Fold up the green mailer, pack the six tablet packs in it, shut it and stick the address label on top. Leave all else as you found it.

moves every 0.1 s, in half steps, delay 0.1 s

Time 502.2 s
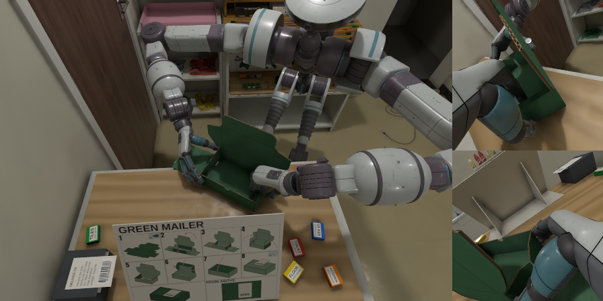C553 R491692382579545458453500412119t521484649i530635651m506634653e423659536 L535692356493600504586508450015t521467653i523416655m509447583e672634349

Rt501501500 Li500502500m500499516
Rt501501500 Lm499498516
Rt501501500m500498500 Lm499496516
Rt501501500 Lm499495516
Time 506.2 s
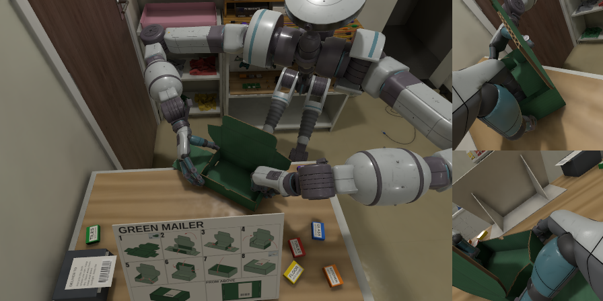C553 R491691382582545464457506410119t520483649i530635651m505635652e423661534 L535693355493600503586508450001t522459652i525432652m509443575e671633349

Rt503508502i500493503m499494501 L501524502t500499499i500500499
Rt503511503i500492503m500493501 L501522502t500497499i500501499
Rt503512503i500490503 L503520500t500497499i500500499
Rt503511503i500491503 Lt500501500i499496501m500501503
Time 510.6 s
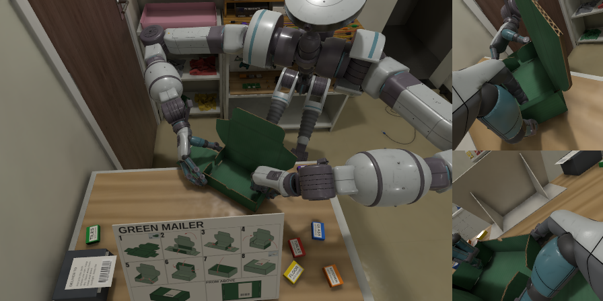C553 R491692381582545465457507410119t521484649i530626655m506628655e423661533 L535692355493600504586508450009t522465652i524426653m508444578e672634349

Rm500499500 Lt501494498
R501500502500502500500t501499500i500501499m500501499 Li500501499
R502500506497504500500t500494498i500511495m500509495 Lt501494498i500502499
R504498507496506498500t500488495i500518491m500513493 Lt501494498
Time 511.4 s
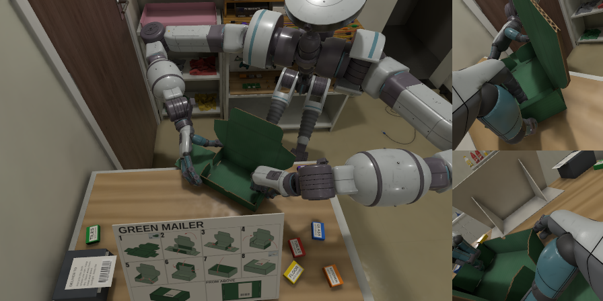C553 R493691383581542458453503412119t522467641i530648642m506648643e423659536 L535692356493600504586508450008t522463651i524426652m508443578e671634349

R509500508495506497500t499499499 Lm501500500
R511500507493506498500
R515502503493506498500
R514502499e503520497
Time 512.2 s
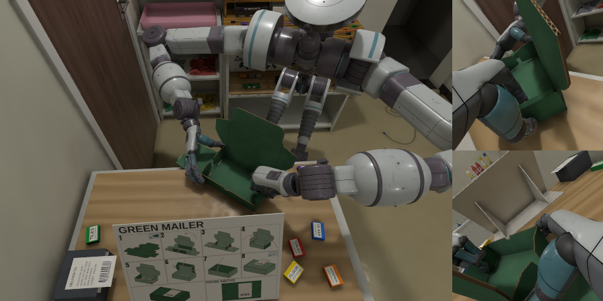C553 R497692382579538452448500415119t521467641i530649641m506649642e424665537 L535692355493600504586508450007t523462652i525427653m509443578e672634349

R502502496t500504502i500496502m500499500 Lt501496499i500503498
R497500497t500510505i500492504m500497501
R496500498t500517507i500488505m500494502
R496498498t501524509i500484506m500492502
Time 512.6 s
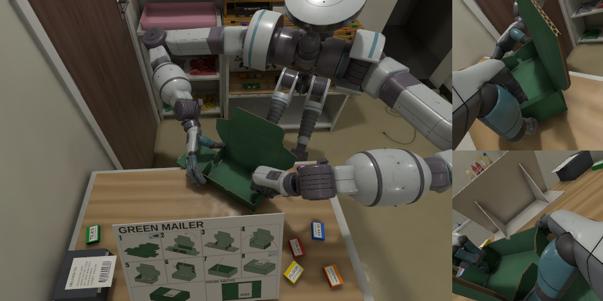C553 R497692382579538452448500414119t521476645i530640645m506645643e424665536 L535692355493600504586508450007t523463652i524427652m508443579e671634349

R496500498
R495500497t501516505i500490504m500495502 L498500501
Rt500512503i500490504 Lt501496498i500502500m500500499
R495500497t500511502i499489504m500496502
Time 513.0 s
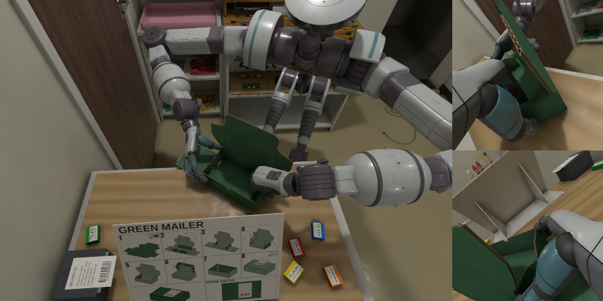C553 R496692382579538452448500414119t521486649i530636647m506639645e424664536 L535692356493600504586508450007t523463652i524427652m508443578e671634349

R495500497t500512503i499487505m500496503
Rt500514503i499486505m500495503 Lt500496499
R496498498t500517504i499486505m500495503
Rt501519504i499486505m500495503
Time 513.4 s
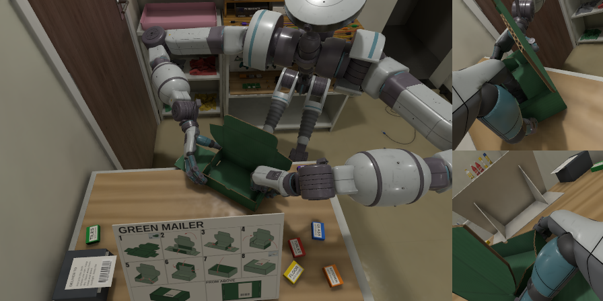C553 R495691381579538452448500414119t521485649i530635648m506636648e424664536 L535692356493600504586508450006t523462651i524428652m508443578e671634349

R499500498i499485506 Li500501500
Rt501520504i499484505m500494502
Lt500497500
Lt499497500
hold
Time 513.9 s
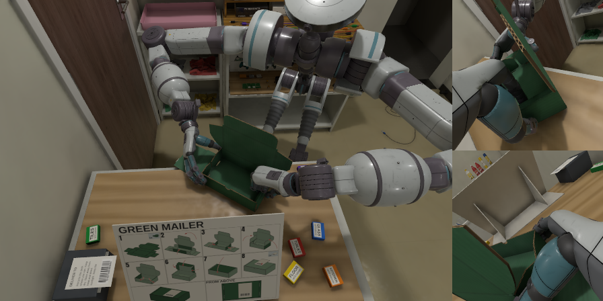C553 R495691381579538452448500415119t521485649i529635649m506635649e424664536 L535692356493600504586508450007t522462652i524427652m508443578e671634349

Lt499497499i500501500
Rt501516503i500488504m500496501 Lt499498499
Rt500506502i500495502m500498501
Rt500499500i500499500m500500499
Rt500499499i500500499m500500499 Li500500499
R500500500t500500499m500501499
Rt500500499i500500499m500501499
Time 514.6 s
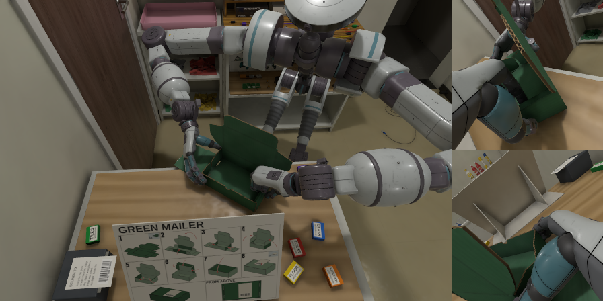C553 R495691381579538452448500414119t521482648i530637647m506636648e424664536 L535692356493600504586508450007t522462652i524426652m508443578e671634349

Rt500499499i500501500m500502499
R500500500503500497500
R499498498506498495500 Li500502500
R499498498508498494500 Lt500499500
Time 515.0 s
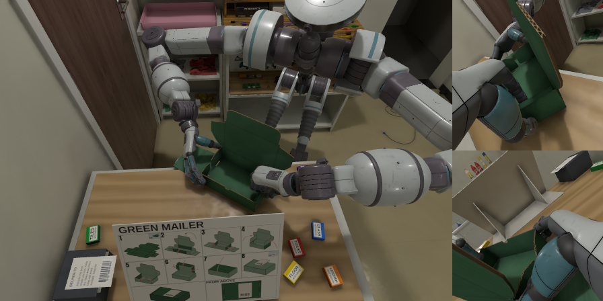C553 R495691381580537453449503414119t520481647i530640647m506639647e424663535 L535692356493600504586508450007t522462651i524426652m508443578e671634349

R499498498509496495500i499497501 Lm500500501
hold
Ri499496501 Li500502500
R501502502
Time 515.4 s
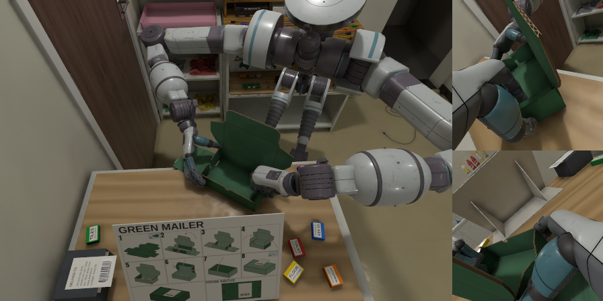C553 R495691381581537455450506414119t520481647i530639647m506639647e423662535 L535692356493600504586508450007t522462652i524426653m508443578e671634349

Rt502499500i500501499m500503499 Lt501500500
Rt501510504i500496502m500499501 Li500502499
Rt501521505i500489504m500495501
Rt501526506i499485505m500492502 Li500502499
Ri499486504m500493501 Lm501500500
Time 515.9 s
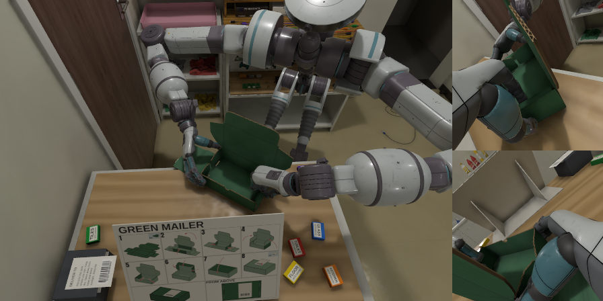C553 R495691381582537456450507414119t520487649i530637647m506639647e423662535 L535692356493600504586508450007t522463652i524427652m508443578e671634349

Rm500493502
Lt500500501
Ri499486505m500493502
hold
Rt502518503i499487504 Lt500499499m499500500
Rt501516503i499489503m500495501 L502498499500502500500t499501501i498493503m499502513
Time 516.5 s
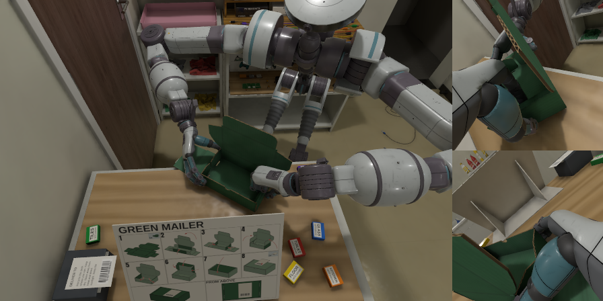C553 R495691381582537456450507414119t520487650i530636648m506638648e423662535 L535692356493600504586508450008t522463653i524427652m509443578e671634349

Rt501514503i499490503m500496501 L503492500501504502500i498491503m499502515
Rt501512503i499491503 L504490499501506502500t500492499i500501500
Rt503511503i499492503 L503496497501508502500t501478494i503519494m500500503
Rm500496501 L505500496501508502500t502478493i504521493m500500496e500500500
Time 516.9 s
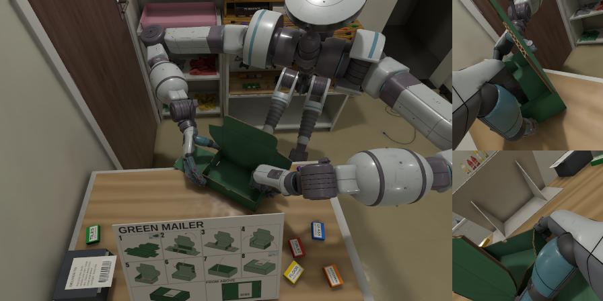C553 R495691381581537455450506414119t519486650i530636648m506638648e423662535 L536690355492600505585509448006t522460653i523422654m508446590e672634349

Rt502512503i499491504m500495502 Lt503472490i504524491m500500496
L502500499t503474490i503516494m500500496
Rt501512503m500496501 Li503518493m500500496
Rt501510503i500493503m500497501 Lt502475490i503519492
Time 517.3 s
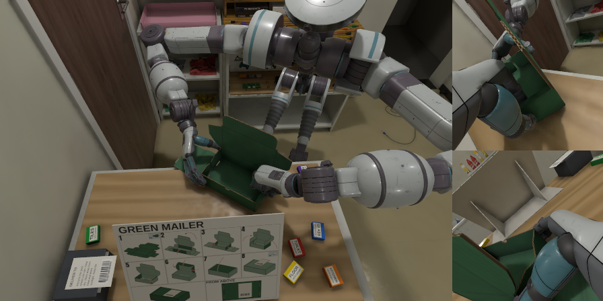C553 R495691381581537455450506414119t521485650i530637648m506637649e423661535 L536690355492600505583510445000t523454652i525431652m508446585e672634349

Rt501508502i500494502m500498501 Lt503474490i504520492m500500496
Rt501507502i500495502 Lm500500496
Rt501505501m500499500
Rt501504501 Lt501475490i501521491m500499498
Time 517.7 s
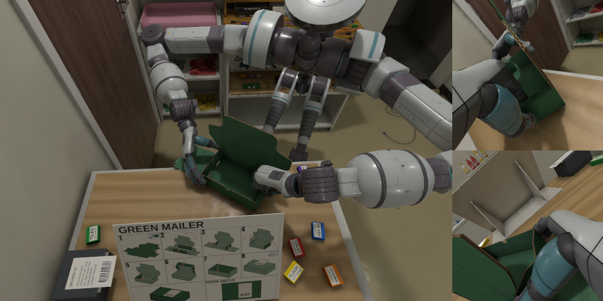C553 R495691381581537455450506414119t520484650i530637648m506638649e423661535 L536690355492600505583510445000t524454652i528431653m509446580e672634349

Ri499496501
Rt501504501
hold
Rt501507503i500494503m500498501 L497506500
Rt501509503i500493503m500497501 L497512500
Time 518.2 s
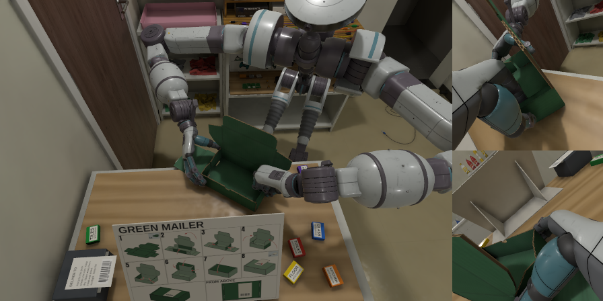C553 R495691381581537455450507414119t520484649i530637648m506638649e423662535 L537690355492600506583510445000t522454652i525431653m509445579e672634349

Ri500492503 L497518500
Rt503508502i499493502 L497524500
Rt503506502i499494502m500498501 L497530500
Rt503505501 L497536500
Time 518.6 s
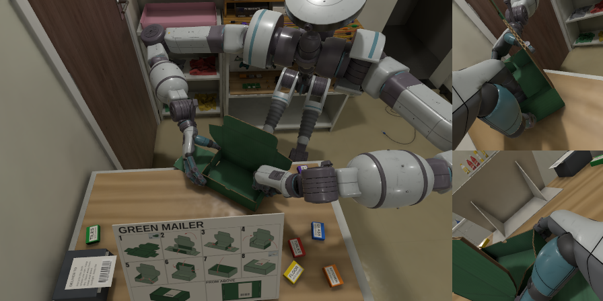C553 R495691381581537455450506414119t519485650i530637648m506638649e423662535 L537691355492600505583510446000t522454652i525431653m509445579e672635349

L497536500
hold
hold
Lt502478491i504520491
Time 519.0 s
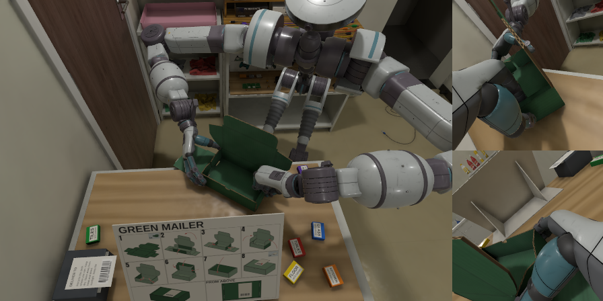C553 R495691381581537455450506414119t519485649i530638648m506638649e423662535 L537691355491600505583510446000t522453652i525431653m509445579e672635349

L497536500t502481493i503517493
Lt501483494i502515494
L497538500t501484495i502514495
Lt501485495i502513496
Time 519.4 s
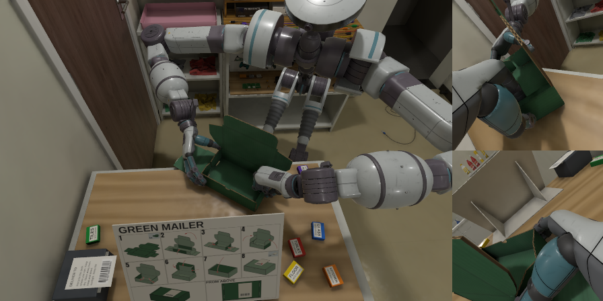C553 R495691381581537455450506414119t519485649i530637648m506638649e423662535 L537692355492600505583510446000t523454652i525431653m509444578e672635349

Lt501485495i502512496
Lt501486495i502511496
Lt501486496
Rt503505502m499498500 Lm500500501
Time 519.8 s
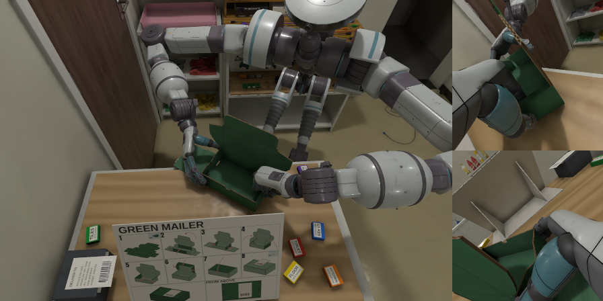C553 R495691381581537455450506414119t520485649i530637648m506638649e423662535 L536692355492600505583510445000t523455652i525431653m509444578e672635349

Lt501486496
L499528498i501510497
L499522498t500486496
L499516498
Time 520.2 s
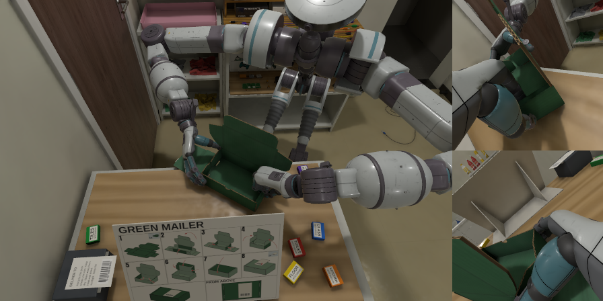C553 R495691381581537455450506414119t520485650i530637648m506638649e423662535 L536692355492600505583510445000t523455652i525431653m509444577e672636349

L499512498
L499508498t500492498i501506498
Lt500499500i500501500m500499500
Lt500500499i500501500
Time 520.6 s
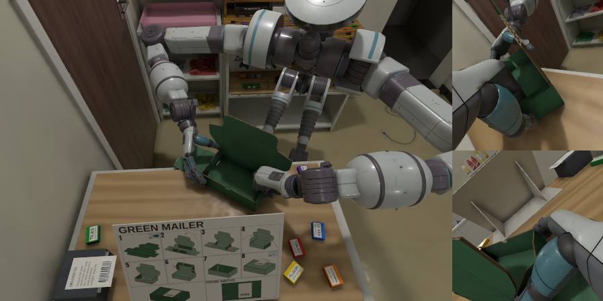C553 R495691381581537455450506414119t520484649i530637648m506638649e423662535 L536692355492600505583510445000t523455652i525430653m509444578e672636349

Lt500500499i500500499
Lt500500499i500500499m500501500
Lt500501500i500499500
L500506500t500502500i500498500
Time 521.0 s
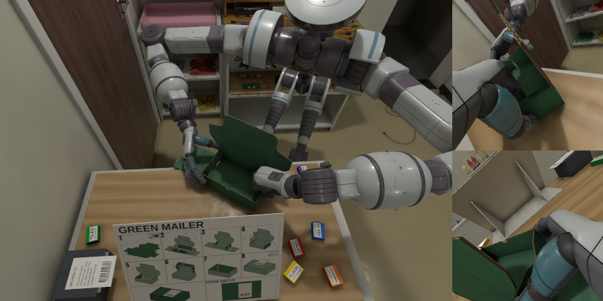C553 R495691381581537455450506414119t520484649i530637648m506638649e423662535 L536692355492600505583510445001t523457652i524428653m509444577e672636349

Lt500502500i500498500
Lm500500501
hold
hold
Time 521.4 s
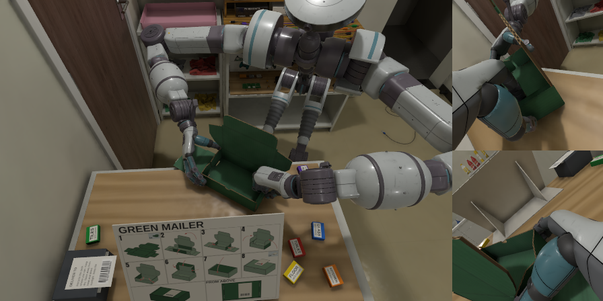C553 R495691381581537455450506414119t520484649i530637648m506638649e423662535 L536692355492600505583510445004t523459652i524426653m509444577e672636349

Lt500504500i499496500m500500503
Lt499507501i498490501m500501510
Lt499507501i498488501
Lt499505501i498490501m500501515
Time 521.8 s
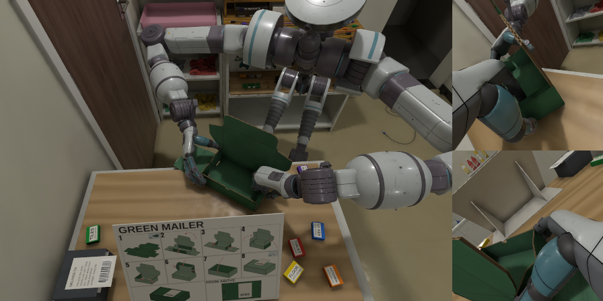C553 R495691381581537455450506414119t520484649i530637648m506638649e423662535 L536692355492600505583510445014t522465653i523416654m509445582e672636349

Lt500503501i500497501m500500511
L500510500i500502500m499499511
L498510501t500501500m499498513
L498508501m499497513e493494498
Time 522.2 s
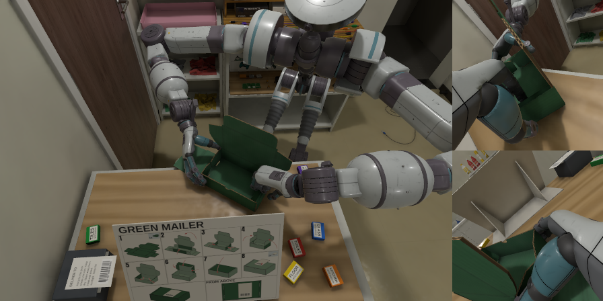C553 R495691381581537455450506414119t520484649i529637648m505638649e423662535 L536691355491599505583510446017t521468653i522414655m508447589e672635349

L498506501i500502500m499496514
Ri500493503m500499500 L498506501i500502500m499495513
L498506501
Li500501500
